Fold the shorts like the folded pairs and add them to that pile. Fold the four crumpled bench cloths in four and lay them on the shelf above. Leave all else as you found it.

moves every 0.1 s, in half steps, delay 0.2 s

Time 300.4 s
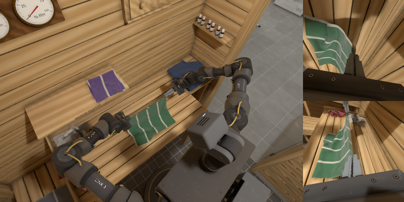C558 R527750422419548467445458573002e632678421 L464750376510583554446459573002e421669292

R471546537514500511500 L472546534514498511500
R480528523 L482528522510500506500
R494512510 L494512510504500504500
R500500500503502501500
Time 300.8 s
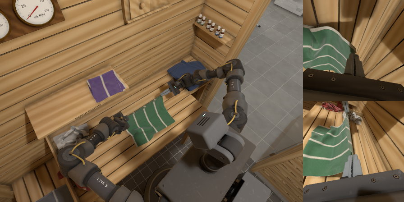C558 R521759430416545470448448568002e623684424 L458759383504578562448448568002e422677293

hold
L499498498
hold
hold
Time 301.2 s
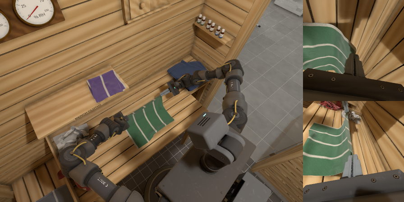C558 R521760430415545472449447568002e622685424 L458760383503578563449447568002e422679293

hold
R501498502
hold
hold
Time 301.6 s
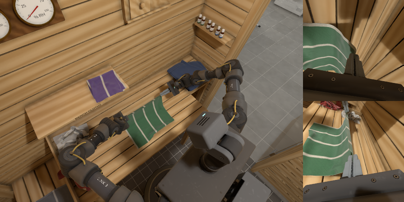C558 R521760430415545472449447568002e622685424 L458760383503578563449447568002e422679293

R498500501
hold
hold
hold
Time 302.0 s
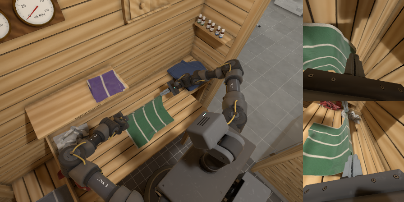C558 R520760431415545472449447568002e622685424 L458760383503578563449447568002e422679293

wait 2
R504476491496500497500 L504476491496500497500
R508452480493500495500 L506454481493500495500
R511436477490500494500 L509436478491500491500
R511438477490500494500e521482496 L511438477489500492500e496444493
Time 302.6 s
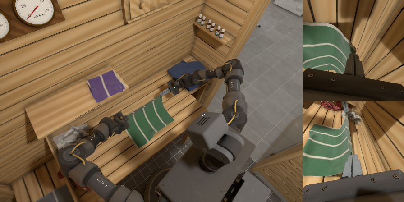C558 R521757430416546471449449569002e623684424 L458757383504578562448448568002e422678293

R509442482490500494500e527470491 L511442481490500494500e501446497
R509448487492498493500e521470494 L509448487493500495500e501452497
R508456489e519474493 L506458490494500496500
R506460490496500496500 L504462491494500496500
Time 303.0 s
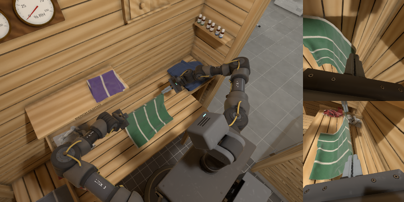C558 R523746426418547468447456572002e629678422 L460745378508582557446456571002e421668291

R506464490496500496500 L506464490496500496500
R505468493 L505466493496500497500
R502482499 L500482500
R495504507501500502500 L495504507501500502500
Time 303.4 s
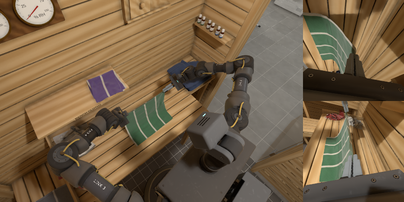C558 R524738424419549466445460573002e632674421 L461738377510584554445460573002e421661291

R488528517504500504500 L488530515504500504500
R482546522507500505500 L483546520507500505500
R482554522508500507500 L482554522510500506500
R484556521508500507500 L481556521511500508500
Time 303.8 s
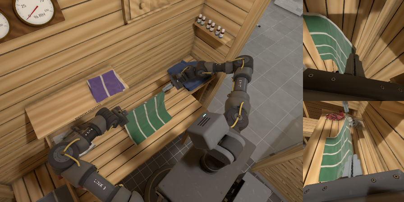C558 R523740426419548467445457572002e632674421 L460740378509583555445458572002e421661291

R485556519511502508500 L485554519511500508500e500546504
R487556518511502508500 L487554518511500508500e500544504
R488556515511500508500 L488556515511500508500e500550500
R489552514511500508500 L488554513511500508500e502550499
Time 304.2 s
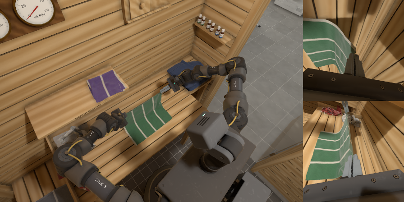C558 R519751430416546470448450569002e625679423 L457751383505580560448451570002e421671292

R493532508 L493534508
R497514504 L496514502504500503500
R501500502503500501500
hold
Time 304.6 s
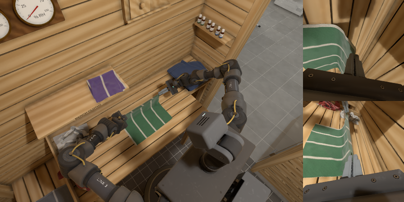C558 R517759432414544472450445567002e620686424 L455760385502576565450445567002e422679292

R502500499
hold
hold
hold
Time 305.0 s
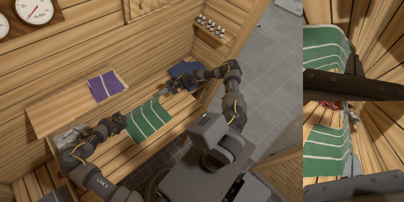C558 R518759432414544472450444566002e620686424 L455759385502576565450444566002e422679292

hold
R508512480 L509514482
R516528461 L517528462
R522538451 L522538451
R522536451 L522536451
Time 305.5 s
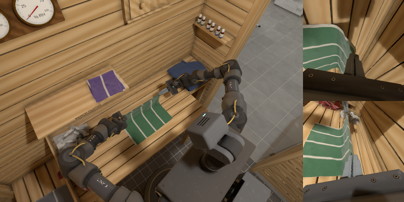C558 R518760431414544472450444566002e620686424 L455760384502576565450445567002e421680292

R525536452 L526538453e492528479
R527538455 L528538457e497528486
R529538459499502498500 L529538459e497528486
R528538461498502496500 L529538461499500498500e500532487
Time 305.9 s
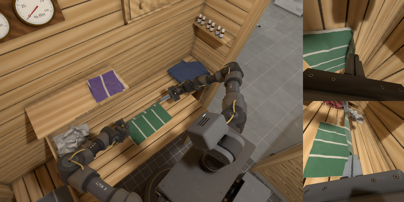C558 R522768422414544473450444566002e623689423 L460767375502576565450444566002e420686287

R530536462 L529538461e501530488
R530538462500502496500 L529538461497500499500e502532490
R529538463 L528536461497500499500e503534487
R529536463498502496500 L529536463496500497500e502534486
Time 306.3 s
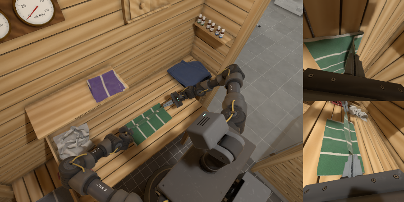C558 R528775414415545473450445567002e626692421 L466775367502576565450445567002e419692285

R527534464497500495500 L526534467496500497500e504528491
R524530468497502495500 L522532469496500497500e504522494
R521528471497502495500 L521528471496500496500e504520494
R521526474496502493500 L520526472496500496500
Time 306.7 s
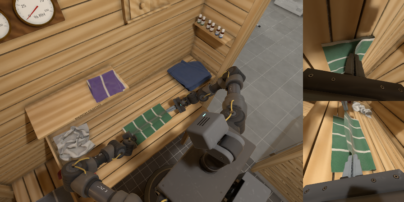C558 R534782406416547474449447568002e627695420 L471782359503578563449447568002e420698282

R521524474496502493500 L521524474494500496500
R519522475496502493500 L519524475494500496500
R512516483 L512514485
R505506493 L505506493
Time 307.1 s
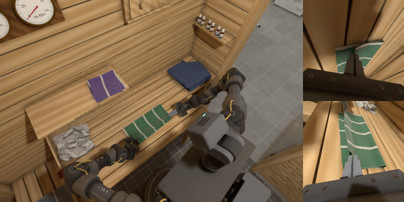C558 R538788401418550474448451570002e628697419 L475788354506580560447451570002e421702281

hold
hold
hold
hold
R498498501500500500510 L498498501500500500510
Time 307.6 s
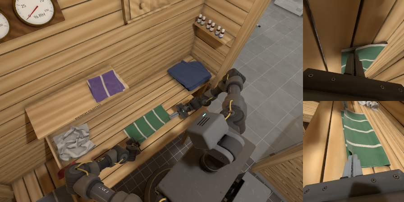C558 R539790399418551473447453571002e628698419 L477790352506581559447453570002e421704281

R497498504500500500515 L496498502500500500515
R497498504 L497498504
R497498504500500500520 L497498504500500500509
R496496502 L497496504
R496496502
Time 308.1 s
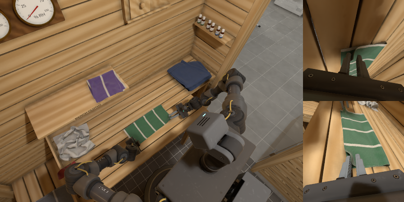C558 R539789399419552473447453571017e628698419 L476789352506581559447453570017e421703281

R498498501 L498498501
hold
R509496496 L505494493
R517492489 L510490484
